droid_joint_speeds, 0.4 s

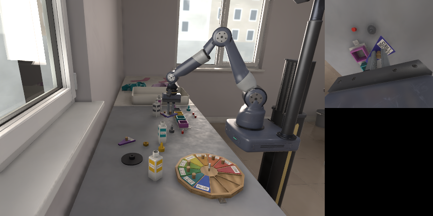R joints 20 39 88 0 52 -108, 495 -157 107, 2 0 -100, 100 -4 2, 14. Torso joints 501. Base. Camera 678 1009 531, -11 -94 -32, -99 10 3

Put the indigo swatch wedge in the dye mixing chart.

[-0.51, -0.34, 0.60, 0.03, -0.27, -0.09, 1.00, 0.000, 0.000, 0.000, 0.000]
